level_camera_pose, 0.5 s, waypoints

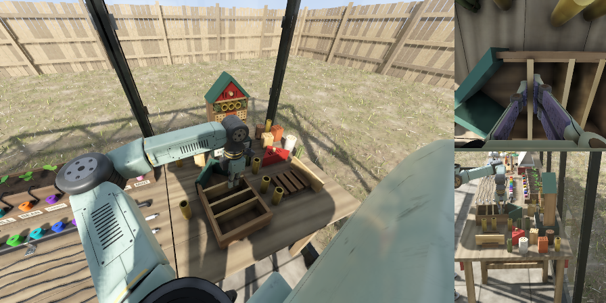R 20 489 387, 0 100 0, 44 0 -90, 8. Base. Camera 562, 0 65 76, 100 0 0
R505622347500600500544500410008 B500500500

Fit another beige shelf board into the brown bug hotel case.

R505624347499600499544500410006
